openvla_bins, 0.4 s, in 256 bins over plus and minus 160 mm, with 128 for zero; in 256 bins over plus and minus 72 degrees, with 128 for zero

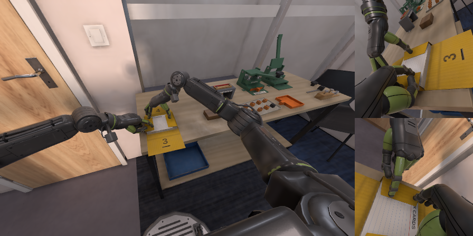R -94 -9 608, -1 73 68, -100 -3 2, 92, tips 16 -7 124, 21 99 126, 4 101 125, -13 101 121, -27 98 106. L -175 70 550, 12 63 77, -68 61 -40, 0, tips 33 -78 94, 29 -110 121, 6 -40 64, -10 -38 58, -22 -37 55. Base. Camera 1242, 0 -73 -68

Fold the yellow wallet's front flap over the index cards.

128 129 129 128 128 128 245 127 128 129 129 130 127 128 128 128 128 128 128 128 128 128 125 124 111 128 129 128 1 128 128 128 128 128 128 128 128 128 128 128 128 128 128 128 128 128 128
